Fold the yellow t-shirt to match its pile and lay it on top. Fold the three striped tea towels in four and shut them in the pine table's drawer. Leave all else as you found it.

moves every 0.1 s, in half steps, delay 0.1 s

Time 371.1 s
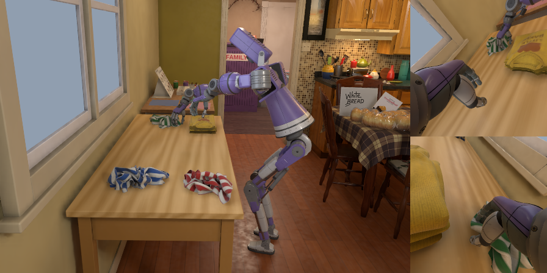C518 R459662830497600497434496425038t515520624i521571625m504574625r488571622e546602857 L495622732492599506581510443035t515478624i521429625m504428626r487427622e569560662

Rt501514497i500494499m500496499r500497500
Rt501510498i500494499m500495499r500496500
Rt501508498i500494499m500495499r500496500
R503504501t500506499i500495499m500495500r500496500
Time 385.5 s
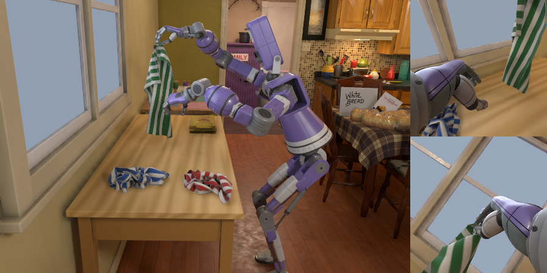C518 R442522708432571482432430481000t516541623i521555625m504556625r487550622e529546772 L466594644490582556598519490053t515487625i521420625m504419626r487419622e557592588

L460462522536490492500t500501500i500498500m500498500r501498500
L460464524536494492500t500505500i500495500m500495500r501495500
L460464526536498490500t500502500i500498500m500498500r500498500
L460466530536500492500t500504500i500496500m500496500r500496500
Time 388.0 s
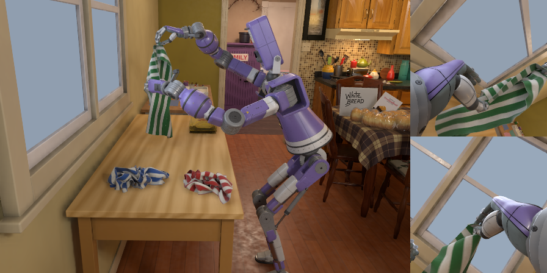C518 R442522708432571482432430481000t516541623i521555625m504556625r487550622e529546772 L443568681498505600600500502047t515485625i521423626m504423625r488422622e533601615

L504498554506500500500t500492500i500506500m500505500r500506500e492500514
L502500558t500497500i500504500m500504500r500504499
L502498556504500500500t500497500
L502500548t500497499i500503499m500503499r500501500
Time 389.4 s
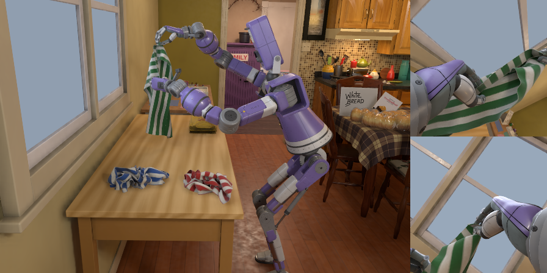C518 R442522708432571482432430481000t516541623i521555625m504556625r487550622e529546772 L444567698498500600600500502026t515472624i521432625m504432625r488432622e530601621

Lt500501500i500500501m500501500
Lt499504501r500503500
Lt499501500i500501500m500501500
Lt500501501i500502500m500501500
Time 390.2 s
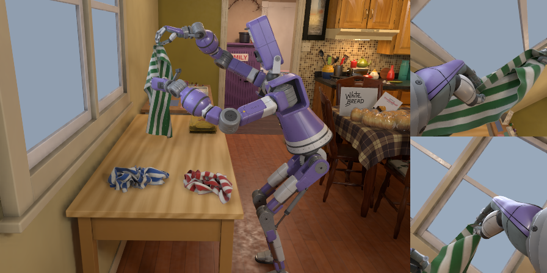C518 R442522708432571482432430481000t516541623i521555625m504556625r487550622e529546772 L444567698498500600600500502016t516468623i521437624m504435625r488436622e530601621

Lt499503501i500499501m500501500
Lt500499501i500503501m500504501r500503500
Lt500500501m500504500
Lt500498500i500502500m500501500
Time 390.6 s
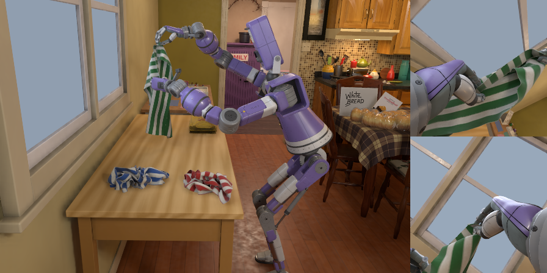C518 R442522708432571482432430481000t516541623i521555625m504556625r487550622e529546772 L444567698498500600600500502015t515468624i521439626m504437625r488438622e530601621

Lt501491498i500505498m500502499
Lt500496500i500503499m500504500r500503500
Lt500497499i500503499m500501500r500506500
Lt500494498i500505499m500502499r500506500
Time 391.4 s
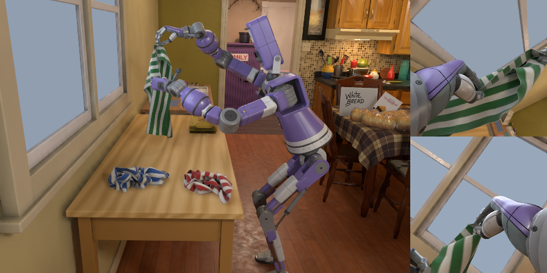C518 R442522708432571482432430481000t516541623i521555625m504556625r487550622e529546772 L444567698498500600600500502004t515461624i521444625m504441625r488444622e530601621

Lt501488496r500502500
Lt501489496i499507498
hold
Lt501490496m501502500r500501500
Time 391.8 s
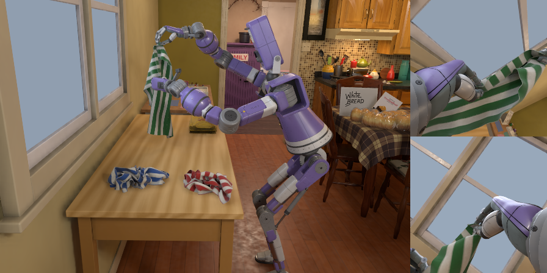C518 R442522708432571482432430481000t516541623i521555625m504556625r487550622e529546772 L444567698498500600600500502000t515457622i521443625m504445623r488447622e530601621

Li500509497r500501500
Lt502489496
Lr500501500
Li499509497
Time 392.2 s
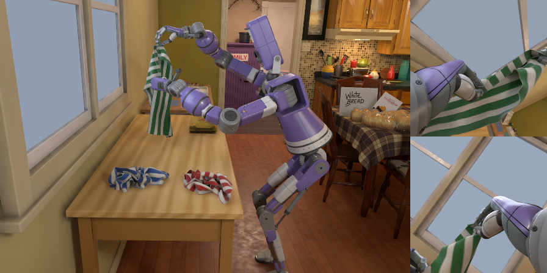C518 R442522708432571482432430481000t516541623i521555625m504556625r487550622e529546772 L444567698498500600600500502000t516457623i522444625m505446624r488448622e530601621

hold
Lm500503499
Lt501488495r500501500
hold
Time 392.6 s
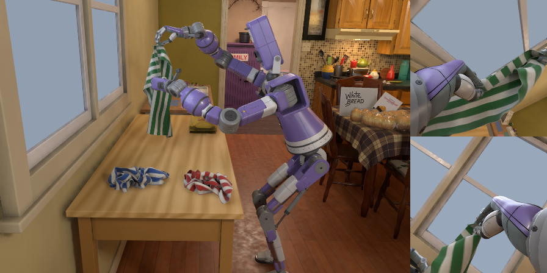C518 R442522708432571482432430481000t516541623i521555625m504556625r487550622e529546772 L444567698498500600600500502000t516457623i521444625m505446624r488448622e530601621

hold
hold
hold
hold
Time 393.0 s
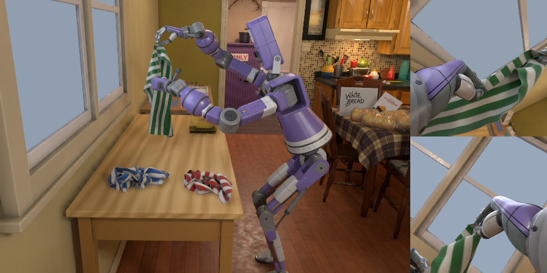C518 R442522708432571482432430481000t516541623i521555625m504556625r487550622e529546772 L444567698498500600600500502000t516457623i521444625m505446624r488449622e530601621

R504502504498502498500 L504494492494498500500
R510504508494504494500 L508488480486496500500
R518506514490506492500 L512480468476494502500
R522508518488506490500 L516474460468492502500
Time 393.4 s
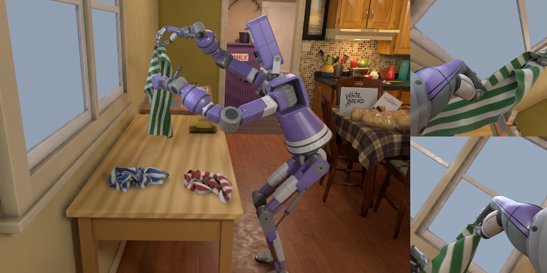C518 R444522709434572481429431485000t516541623i521555625m504556625r487550622e530546774 L445566694496509599600501504000t516457623i521444625m505446624r488449622e531597617

R522512518486506488500 L518470458466492502500
R522514518486508488500 L520470460466492502500
R522516514488508486500 L520470462464492502500
R522516512488508488500 L520468466464492502500
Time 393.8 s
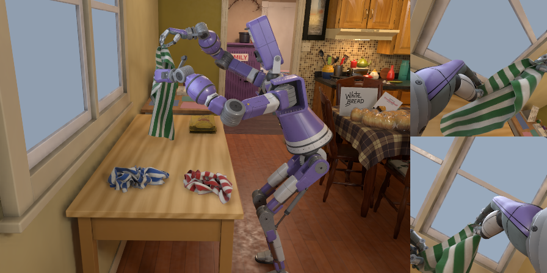C518 R448525712438575477424435494000t515541623i521555625m504556625r487550622e531547777 L449561687490530595600503509000t516457623i521444625m505446624r488449622e533589611

R524516508484506486500 L522466468466492502500
R522518506482504486500 L522466472466492504500
R522520506478500484500 L524466472468492506500
R522524504472498484500 L524464474468492506500e510450488
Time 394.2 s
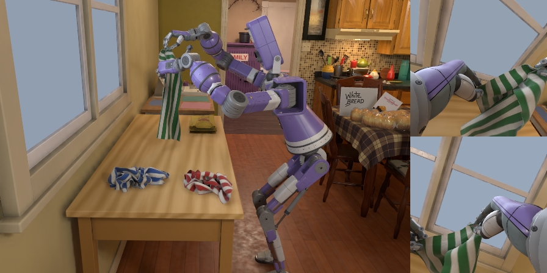C518 R453529714446578468417445505000t515541623i521555625m504556625r487550622e531550781 L453554679483554582599509514000t516457623i521444625m505446624r488449622e535577607

R522526506470496484500 L524462474468494506500e510446490
R522528506470494482500e506528530 L526460476468494506500
R522530504470494482500e508528532 L528462478470494506500
R522526504470494484500e510530534 L528458482470494508500
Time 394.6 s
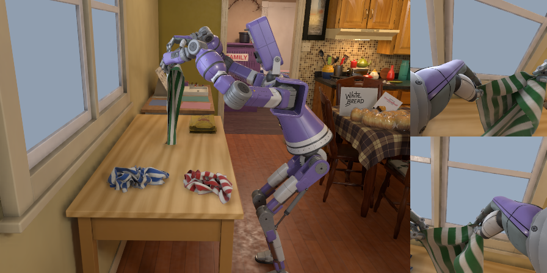C518 R459534714456575450411457513000t515541623i521555625m504554624r487550622e532555787 L459547673476570568597517516000t516457623i521444625m505446624r488449622e537566605

R520538504470494482500m500497499e508540532 L526466484468494506500
R520534504470494484500 L526462488468494506500
R520534504470494484500 L526464494470494506500
R520534504468492484500 L526468500470494506500
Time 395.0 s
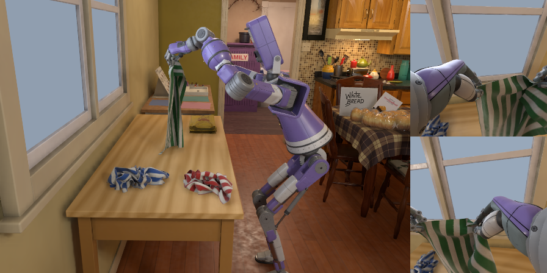C518 R462541714466568435406469517000t515541623i521555625m504554624r487550622e534561792 L463541670471580552596524516000t516457623i521444625m505446624r488449622e538559606

R520534500468490486500t502514495 L524468504472496508500
R520536496468488488500 L524468506474496508500
R520536488468486490500i499490496 L522470506476498508500
R520536482468486492500m500497499 L522472506476498508500
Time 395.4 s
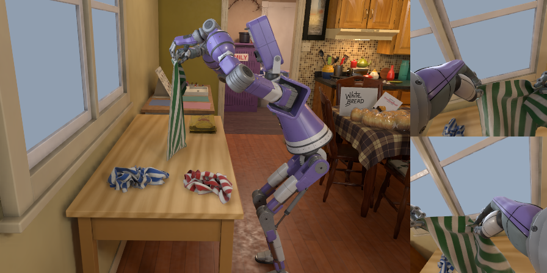C518 R467547713477554419403482516000t515542623i521555625m504554624r487550622e536571797 L468535670465587535594532514000t516457623i521444625m505446624r488449622e539552609

R520538476468486492500 L524474510476498508500
R518538474470486490500e510546510 L524474512476498508500
R518540468470486490500r500499500e508546506 L522474514476498508500
R518540464468486492500e506552500 L522474518476498508500
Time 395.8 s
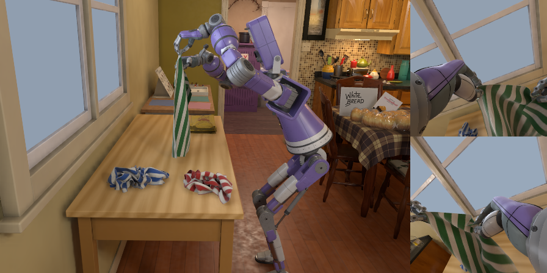C518 R472555707490533406401492508000t515542623i521555625m504554624r487550622e539584801 L473528672459590517591540508000t516457623i521444625m505446624r488449622e539544613

R518542460468488492500e506554498 L522476520476498508500
R518538460468488492500 L520476522478498508500
R516534466474488492500 L516482520482498506500
R510524474482492494500 L512488516486500504500
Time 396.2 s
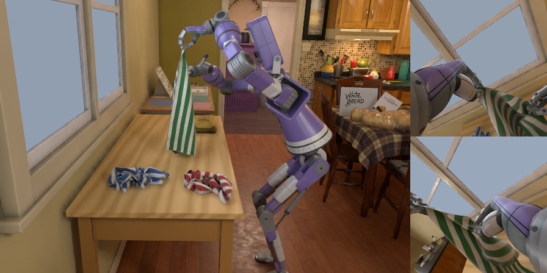C518 R476562699500513401400499500000t515542623i521555625m504554624r487550622e539594799 L477524676454589502589546503000t516457623i521444625m505446624r488449622e540538618

R506512486490496496500 L506494508492500502500i499510496
L502498502
hold
hold
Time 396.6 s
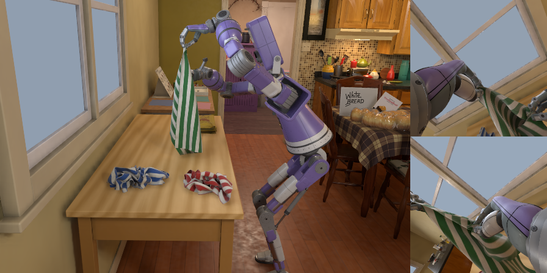C518 R477563697502508400400500499000t515542623i521555625m504554624r487549622e539597799 L477523676453588499588547501000t516457623i521444625m505446624r488449622e540537619

hold
L500500500
hold
hold
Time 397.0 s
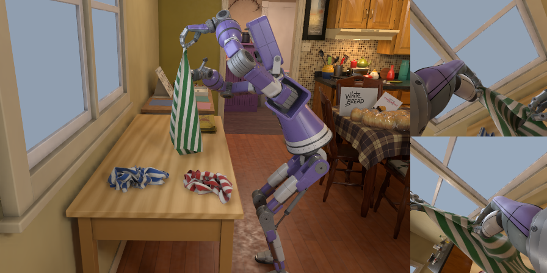C518 R477563697501509400400500499000t515542623i521555625m504554624r487549622e539597799 L477523676453588499588547501000t516457623i521444625m505446624r488449622e540537619

hold
hold
hold
hold
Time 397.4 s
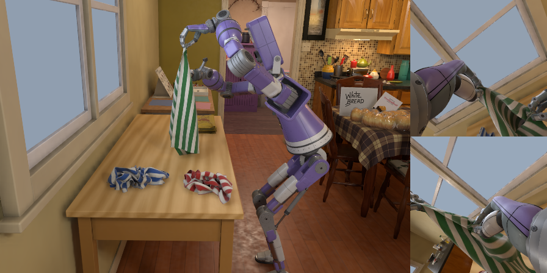C518 R477563697501509400400500499000t515542623i521555625m504554624r487549622e539597799 L477523676453589499588547501000t516457623i521444625m505446624r488449622e540537619

hold
Rt502510496i500492497m500498499r500502500
Rt501501499i500498499m500502500r500506500
Rt500492501i500505500m500507501r500512500
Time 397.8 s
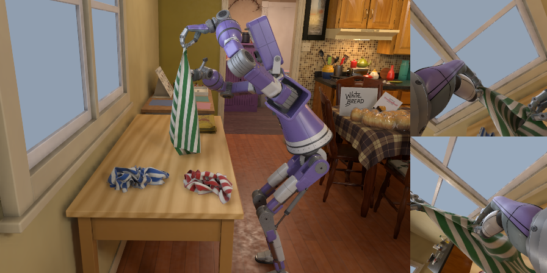C518 R477563697501509400400500499000t515541623i521555625m504554624r487551622e539597799 L477523676453589499588547501000t516457623i521444625m505446624r488449622e540537619

Rt500494501i500503500m500505501r500507500
R500502500500500502500t500488501i500509500m500508500r500509500
Rt500496500i500503500m500502500r500503500
R500502502t500493500i500507500m500507500r500507500
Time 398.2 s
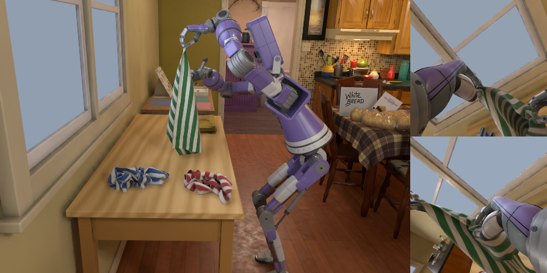C518 R477564697501509400400500499016t515531624i521562625m504562625r487562622e540597799 L477523676453589499588547501000t516457623i521444625m505446624r488449622e540537619

R500504508t500498500i500502500m500503500r500503500
R500510526t500493500i500507500m500508500r500507500
R498516544t500497500i500502500m500502500r500502500
R498520554t500493500i500507500m500507500r500507500
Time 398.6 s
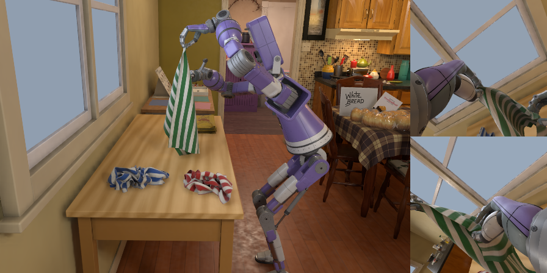C518 R477566702501509400400499499027t515526624i521567625m504568625r487568622e543597802 L477523676453589499588547501000t516457623i521444625m505446624r488449622e540537619

R498524558t500498500i500502500m500502500r500502500
R500532552t500493500i500507500m500507500r500507500
R502544544t500497500i500502500m500502500r500502500
R504552536t501492500i500507500m500507500r500507500
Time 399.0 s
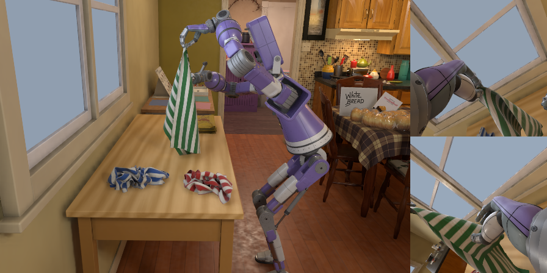C518 R477572713501509400400499499037t514521624i521573625m504573625r487574622e551599808 L477523676453588499588547501000t516457623i521444625m505446624r488449622e540537619

R504556530t501498500i500502500m500502500r500502500
R504560526t500493500i500507500m500507500r500507500
R506564520t500498500i500502500m500502500r500502500
R506564514t500493500i500507500m500507500r500507500
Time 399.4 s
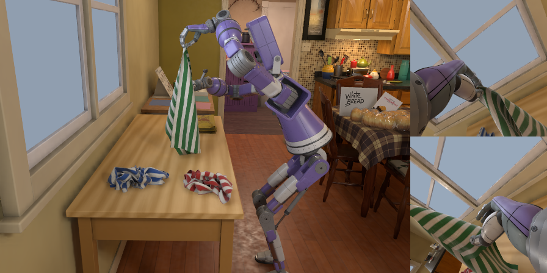C518 R477583718501509400400500499047t515516624i521578625m504578625r487578622e556602811 L477523676453589499588547501000t516457623i521444625m505446624r488449622e540537619

R506562510t500498500i500502500m500501500r500502500e524524504
R506552506t500494500i500506500m500506500r500506500
R504538504i500504500
R502522500t500496500
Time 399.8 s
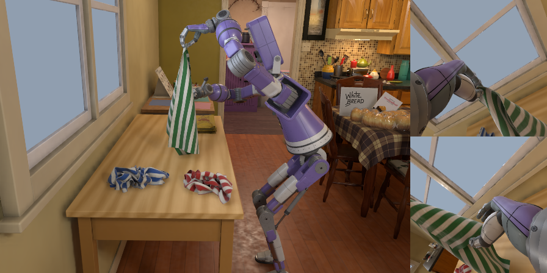C518 R479594720501509400400500499057t515511624i521583625m504583625r487583622e561607812 L477523677453588499588547501000t516457623i521444625m505446624r488449622e540537619

hold
R500500500
hold
hold
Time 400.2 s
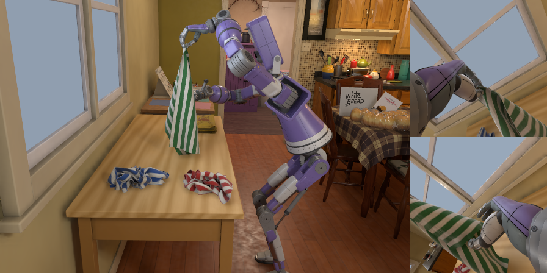C518 R479596720501509400400499499062t515508624i521585625m504585625r487586622e561609811 L477523676453589499588547501000t516457623i521444625m505446624r488449622e540537619

hold
hold
hold
hold
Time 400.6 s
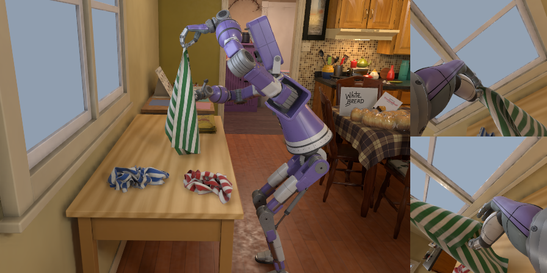C518 R479596720501509400400500499062t515508624i521585625m504585625r487586622e561609811 L477523676453589499588547501000t516457623i521444625m505446624r488449622e540537619

hold
hold
hold
hold
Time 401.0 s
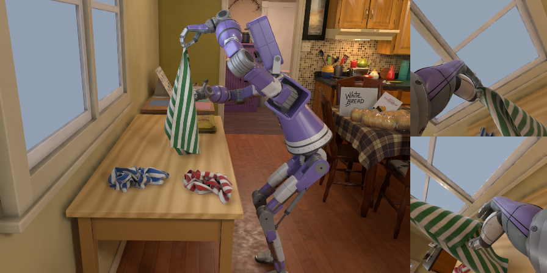C518 R479596720501509400400500499062t515508624i521585625m504585625r487586622e561609811 L477523676453589499588547501000t516457623i521444625m505446624r488449622e540537619

hold
hold
hold
hold
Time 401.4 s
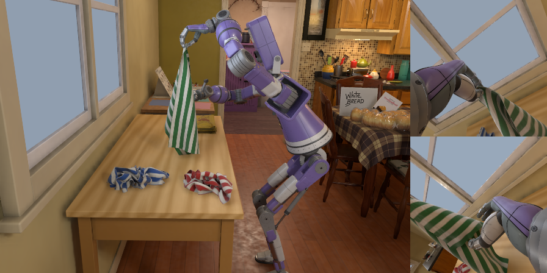C518 R479596720501509400400500499062t515508624i521585625m504585625r487586622e561609811 L477523676453589499588547501000t516457623i521444625m505446624r488449622e540537619

hold
hold
hold
hold
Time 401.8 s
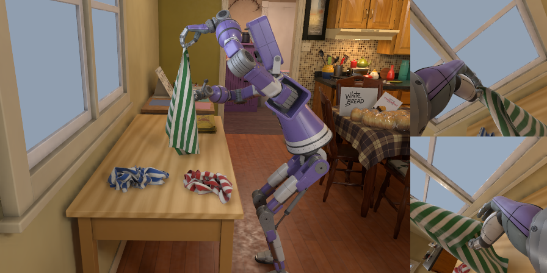C518 R479596720501509400400500499062t515508624i521585625m504585625r487586622e561609811 L477523676453589499588547501000t516457623i521444625m505446624r488449622e540537619

hold
hold
hold
hold
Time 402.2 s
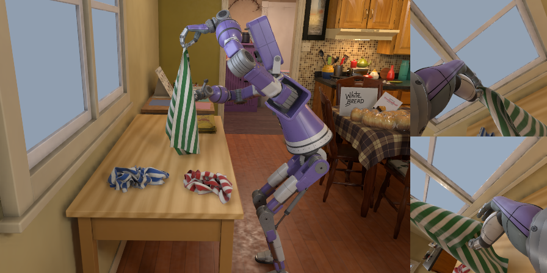C518 R479596720501509400400500499062t515508624i521585625m504585625r487586622e561609811 L477523676453589499588547501000t516457623i521444625m505446624r488449622e540537619

hold
hold
hold
hold
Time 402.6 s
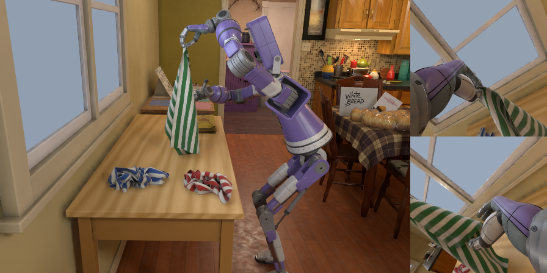C518 R479596720501509400400500499062t515508624i521585625m504585625r487586622e561609811 L477523676453589499588547501000t516457623i521444625m505446624r488449622e540537619

hold
hold
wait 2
R500500500500504500500 L498498502504498500500
R502500498502508500500 L494498504508494500500
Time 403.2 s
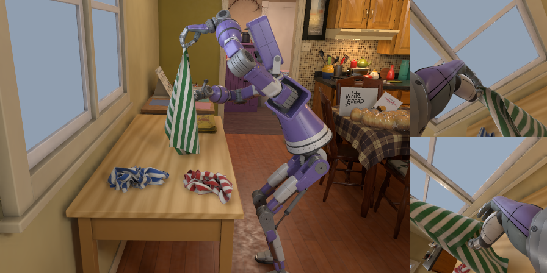C518 R479596720500509400400500500062t515508624i521585625m504585625r487586622e561609812 L477523677453589500588547502000t516457623i521444625m505446624r488449622e540537619

R504500498502512498500e506476514 L490496506514490498500
R508498498500514500500t500501500i500499500m500499500 L488494506516488496500
R510496494500516500500e510504504 L488494508518488496500
R510494494500518500500r500499500e510524494 L488494508520488496500
